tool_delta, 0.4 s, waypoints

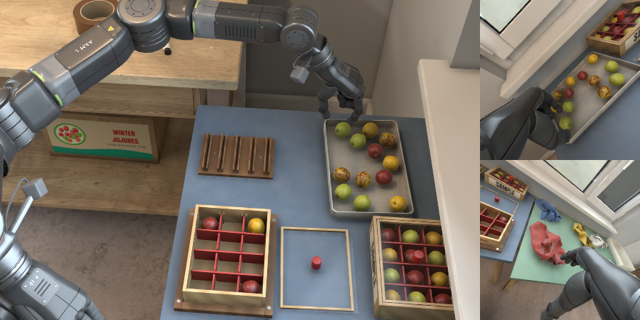R -234 847 421, 0 100 0, 90 0 -45, 96, tips 15 -12 123, 21 106 124, 4 106 125, -13 107 122, -28 104 102. L 212 955 952, -2 100 0, -97 -2 23, 22, tips 15 -21 124, 15 -72 126, 6 -44 74, -10 -41 66, -21 -39 59. Camera 1034, 0 76 66, 100 0 0

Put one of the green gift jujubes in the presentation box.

R500500500500500500500 L481485517503500493499t500500500i500500500m500501500r500500500l500500499
